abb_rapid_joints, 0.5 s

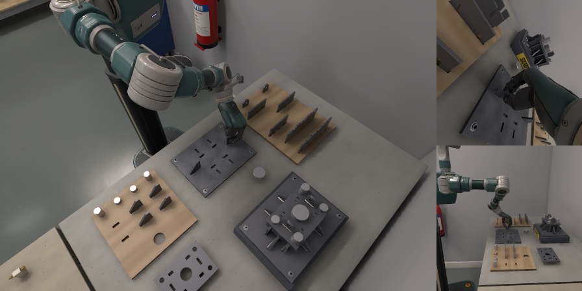R joints 91 16 -127 109 -134 89 -67, 486 -67 893, -3 -36 -93, 97 -22 5, 1, tips 14 38 124, 23 54 125, 6 54 125, -10 43 56, -22 42 51. Torso joints 770. Base. Camera 730 -512 1641, -30 44 -84, 85 53 -2
MoveAbsJ [91.0,16.4,-127.3,108.6,-133.6,88.8,-67.4], vmax, fine, tool0;
g_MoveTo 0.8;
Set_thumb [14.4,38.1,124.0];
Set_index [23.4,54.1,125.0];
Set_middle [6.5,53.7,125.3];
Set_ring [-10.3,42.9,55.9];
Set_little [-22.0,42.0,50.6];
Set_torso [769.7];
Set_base [0.0,0.0,0.0];

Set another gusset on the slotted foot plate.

MoveAbsJ [90.0,16.0,-127.8,107.5,-134.3,88.2,-67.2], vmax, fine, tool0;
g_MoveTo 0.0;
Set_thumb [12.5,55.1,118.0];
Set_index [22.0,46.5,122.0];
Set_middle [5.5,43.7,120.3];
Set_ring [-10.7,42.4,55.7];
Set_little [-21.3,41.1,51.3];
